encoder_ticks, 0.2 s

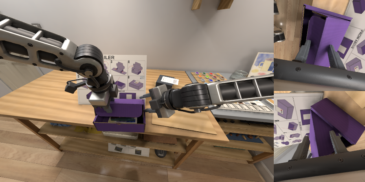R joints 102 58 -111 139 -137 45 -15, 407 -88 127, 57 49 -65, -64 -23 -74, 51. L joints 130 22 -122 116 -76 59 -16, 405 60 145, 25 -4 -97, 95 -17 25, 44. Torso joints 380. Base. Head -8 38. Camera 125 -12 426, 78 -11 -62, -14 -99 0
3211,2710,784,3630,494,2560,1878,51,3523,2302,659,3369,1181,2718,1864,44,380,0,0,2048,1957,2481

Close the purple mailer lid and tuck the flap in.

3211,2709,784,3630,495,2560,1877,51,3562,2290,611,3455,1017,2642,2024,38,380,0,0,2048,1958,2480
